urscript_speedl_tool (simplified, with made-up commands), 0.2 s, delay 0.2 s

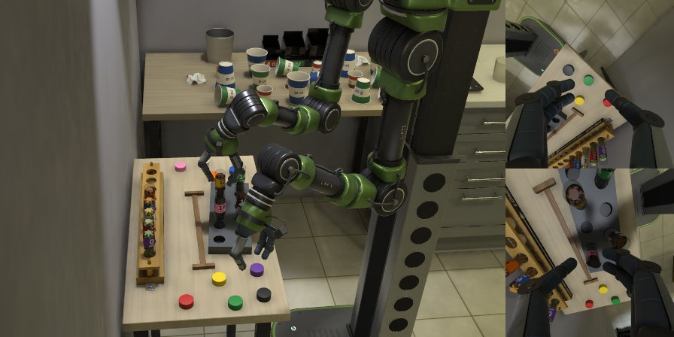R -47 932 1381, 0 100 1, 99 0 -12, 37, tips 0 -27 145, 12 26 147, -12 26 146. L 40 914 1036, 1 100 1, -69 1 -72, 44, tips 0 31 145, 12 -30 147, -12 -30 147. Base. Camera 1984, 2 54 84, 100 -4 0

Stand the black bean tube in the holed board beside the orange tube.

right: speedl(in_tool([0.006, 0.045, 0.022, 0.00, 0.00, 0.00]), a=5)
right: rq_move(180)
right: set_thumb([0.000, 0.000, 0.000])
right: set_index([0.000, 0.000, 0.000])
right: set_middle([0.000, 0.000, 0.000])
left: speedl(in_tool([0.000, 0.000, 0.000, 0.00, 0.00, 0.00]), a=5)
left: rq_move(166)
left: set_thumb([0.000, 0.000, 0.000])
left: set_index([0.000, 0.000, 0.000])
left: set_middle([0.000, 0.000, 0.000])
set_base([0.000, 0.000, 0.00])
